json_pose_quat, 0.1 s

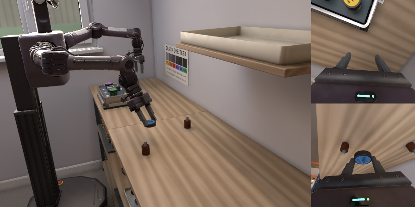R 524 -457 119, 36 -35 -86, 69 72 0, 53. L 586 458 147, 0 0 -100, -40 92 0, 75. Base. Camera 385 -1538 587, 15 93 -33, 98 -17 -6
{"right": {"position": [0.524, -0.457, 0.119], "rotation": [0.241, 0.359, 0.896, -0.098], "gripper": 0.053}, "left": {"position": [0.586, 0.458, 0.147], "rotation": [0.000, -0.205, 0.979, 0.001], "gripper": 0.075}, "base": [0.000, 0.000, 0.000]}

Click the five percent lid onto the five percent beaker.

{"right": {"position": [0.530, -0.403, 0.128], "rotation": [0.247, 0.292, 0.920, -0.080], "gripper": 0.043}, "left": {"position": [0.584, 0.459, 0.147], "rotation": [-0.001, -0.209, 0.978, -0.001]}}
